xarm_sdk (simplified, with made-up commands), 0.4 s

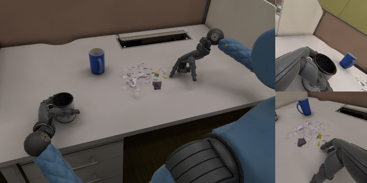R 625 -88 789, -51 41 -75, 84 40 -36, 70, tips 17 -13 122, 29 104 124, 6 44 75, -13 40 67. L 608 444 816, 47 -80 -37, -86 -51 0, 95, tips 17 9 123, 29 -101 125, 6 -103 125, -18 -103 121. Camera -43 479 1449, 66 -34 -67, -41 -91 5
right.set_servo_cartesian([625.0, -87.6, 789.0, -154.5, -33.6, 100.4])
right.set_gripper_position(623)
right.move_thumb(16.8, -13.0, 121.8)
right.move_index(28.8, 103.8, 124.1)
right.move_middle(5.6, 44.1, 75.2)
right.move_ring(-13.1, 39.9, 67.0)
left.set_servo_cartesian([608.3, 444.1, 815.7, 179.7, -68.0, -58.9])
left.set_gripper_position(837)
left.move_thumb(16.9, 9.0, 123.1)
left.move_index(28.6, -101.2, 125.1)
left.move_middle(5.6, -103.0, 124.5)
left.move_ring(-17.6, -103.0, 121.0)

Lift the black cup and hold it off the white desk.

right.set_servo_cartesian([623.8, -88.4, 785.7, -153.7, -33.2, 99.9])
right.set_gripper_position(628)
right.move_thumb(16.8, -12.7, 121.9)
right.move_index(28.9, 106.1, 123.1)
right.move_middle(5.6, 44.1, 75.1)
right.move_ring(-13.2, 39.9, 67.7)
left.set_servo_cartesian([608.3, 444.6, 815.0, 179.6, -68.0, -58.8])
left.set_gripper_position(768)
left.move_thumb(17.0, 6.6, 123.9)
left.move_index(28.3, -99.9, 124.7)
left.move_middle(5.6, -96.7, 124.5)
left.move_ring(-17.5, -96.9, 121.0)
